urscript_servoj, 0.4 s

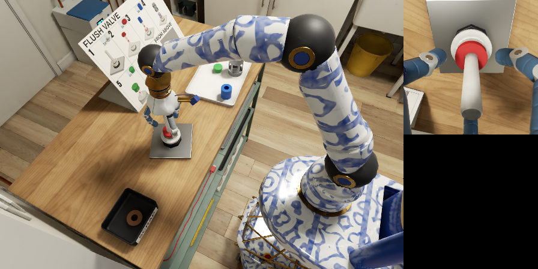R joints 6 30 13 87 -8 63 -75, 563 33 108, 1 0 -100, 11 99 0, 63, tips 0 -39 146, 34 20 147, -35 20 147. Torso joints 484. Base. Camera 248 400 761, 26 -48 -84, -90 -44 -3
servoj([0.1003, 0.5196, 0.2352, 1.5218, -0.1311, 1.1074, -1.3007])
rq_move(142)
set_thumb([0.000, -0.039, 0.146])
set_index([0.034, 0.020, 0.147])
set_middle([-0.035, 0.020, 0.147])
set_torso([0.484])
set_base([0.000, 0.000, 0.0000])

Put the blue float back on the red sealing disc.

servoj([0.1098, 0.4582, 0.2409, 1.3971, -0.1177, 1.2963, -1.3156])
rq_move(140)
set_index([0.035, 0.021, 0.146])
set_base([0.000, 0.000, -0.0001])
